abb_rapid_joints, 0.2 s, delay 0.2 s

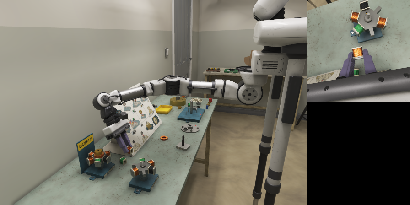R joints -1 93 -94 60 -59 100 -114, 696 352 108, -48 4 -87, 6 100 2, 21. Torso joints 615. Base. Camera 295 989 551, 37 -87 -31, -92 -38 -4
MoveAbsJ [-1.4,93.1,-93.9,59.9,-58.7,99.8,-114.0], vmax, fine, tool0;
g_MoveTo 21.2;
Set_torso [614.5];
Set_base [0.0,0.0,0.0];

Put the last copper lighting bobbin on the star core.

MoveAbsJ [-14.9,88.8,-94.6,38.9,-58.3,105.7,-122.8], vmax, fine, tool0;
g_MoveTo 0.5;
Set_base [0.0,-0.1,0.0];
